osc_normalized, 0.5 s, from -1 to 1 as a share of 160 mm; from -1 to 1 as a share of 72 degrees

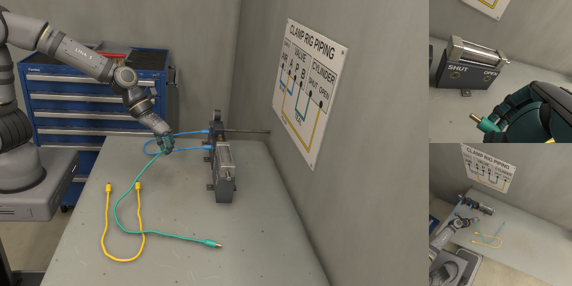R 484 -10 113, 19 10 -98, 68 -73 6, 9, tips 12 26 104, 20 48 106, 4 47 106. Base. Camera 522 -790 571, 11 87 -48, 99 -8 9

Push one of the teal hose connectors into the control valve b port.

[0.000, 0.000, 0.000, 0.000, 0.000, 0.000, 1.00, 0.000, 0.000, 0.000, 0.000, 0.000, 0.000, 0.000, 0.000, 0.000, -0.010, 0.421, 0.000]
